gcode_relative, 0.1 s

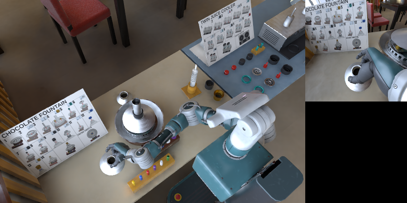R 414 347 81, 18 69 -71, 97 -26 -1, 46, tips 15 5 124, 15 88 125, 7 44 74, -10 40 66, -22 39 59. Base. Camera -21 362 1222, 43 -28 -86, -59 -81 -3

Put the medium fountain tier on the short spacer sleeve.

G91 G1 X0.0 Y-1.6 Z0.5 A0.0 B0.0 C0.0 S46.1
